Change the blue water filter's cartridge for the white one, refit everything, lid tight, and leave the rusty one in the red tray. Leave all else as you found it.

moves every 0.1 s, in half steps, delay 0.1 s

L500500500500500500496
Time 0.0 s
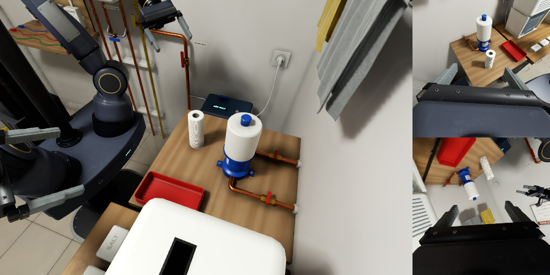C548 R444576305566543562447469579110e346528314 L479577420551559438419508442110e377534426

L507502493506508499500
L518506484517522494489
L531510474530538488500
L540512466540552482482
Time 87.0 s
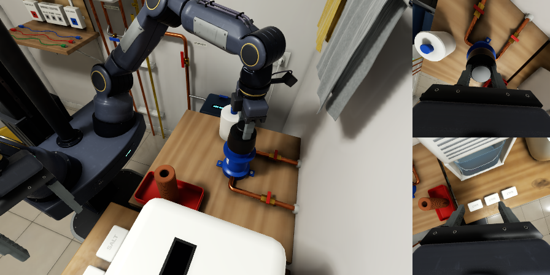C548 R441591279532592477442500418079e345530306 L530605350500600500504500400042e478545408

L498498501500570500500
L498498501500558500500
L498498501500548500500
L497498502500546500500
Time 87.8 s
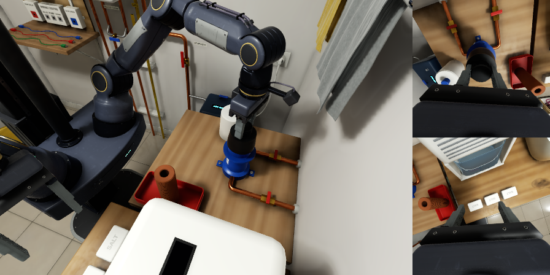C548 R441591279532592477442500418079e345530306 L530605350500600500436500423044e480547410

hold
L498500501500504500515
hold
hold
hold
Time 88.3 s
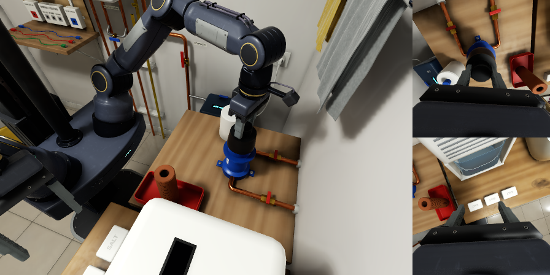C548 R441591279532592477442500418079e345530306 L530605350500600500435500424044e480547410

hold
hold
hold
hold
L498474501499476498500
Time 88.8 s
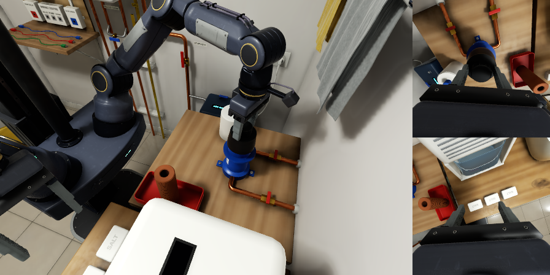C548 R441591279532592477442500418079e345530306 L530605350500600500433500425058e480547410

L498450504499450498500
L496446517500422496500
L494458532497402492500
L492472547494392490500
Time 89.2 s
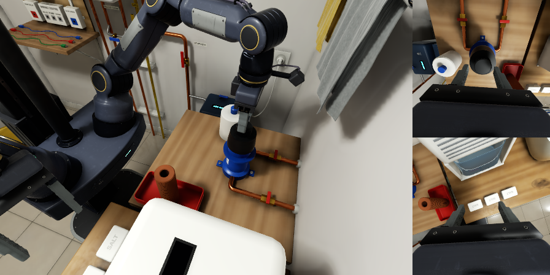C548 R441591279532592477442500418079e345530306 L530597352502600500471500404058e477545410

L490488556490390487500
L490498560488388489500
L491502557484388489500
L492506555481388488500
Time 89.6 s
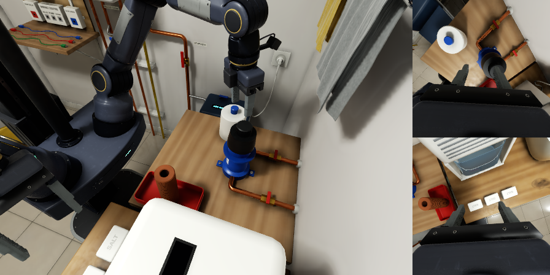C548 R441591279532592477442500418079e345530306 L528595364512599498550492414058e467536419

L491510553479392489500
L491514550476394492500
L491516550473392491497
L491520550471392492500
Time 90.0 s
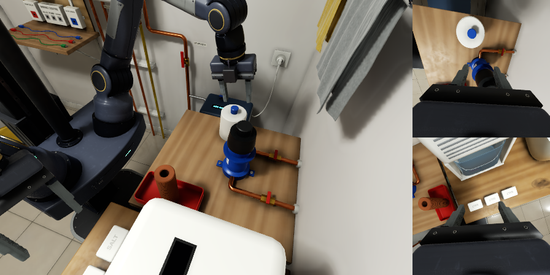C548 R441591279532592477442500418079e345530306 L527598375523597495595477478058e455531427

L492524547467392492500
L494530546462392493500
L493532545461394494496
L493536545459396495500
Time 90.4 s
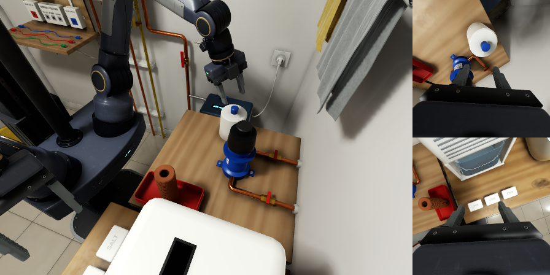C548 R441591279532592477442500418079e345530306 L526604385533594493578477558051e446528433

L494536539459406495500
L495528529467426497500
L495518522476446499500
L496508509487474499500
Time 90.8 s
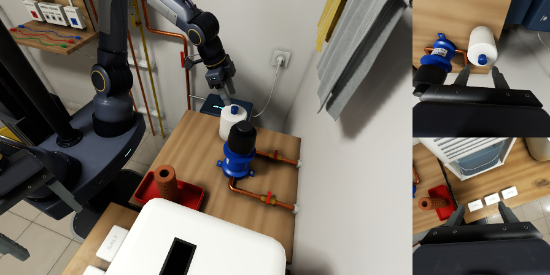C548 R441591279532592477442500418079e345530306 L525610392541591491528497596051e440527436

L498502504
hold
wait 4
L499500498500498500500
hold
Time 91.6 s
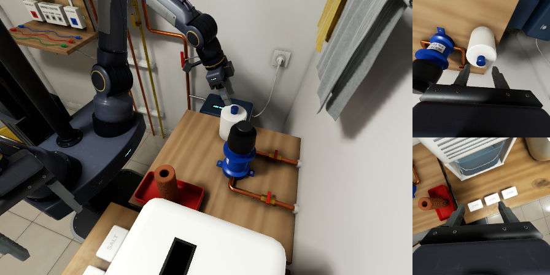C548 R441591279532592477442500418079e345530306 L525611393542590491521500598051e439527437

L497498499500500500500
L498498501
L500502500500500500496
L506516499
